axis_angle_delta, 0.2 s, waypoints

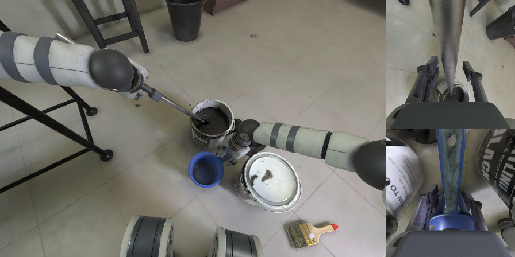R 451 -101 101, -10 13 -99, -78 -62 0, 54. L 562 231 377, 58 22 -78, 78 -41 47, 54. Camera 243 10 744, 45 7 -89, 15 -99 0

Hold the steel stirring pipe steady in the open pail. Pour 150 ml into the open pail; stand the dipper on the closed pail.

right position: 0.0 0.0 0.0; gripper: 1.4
left position: 0.0 0.0 0.1; gripper: 1.4
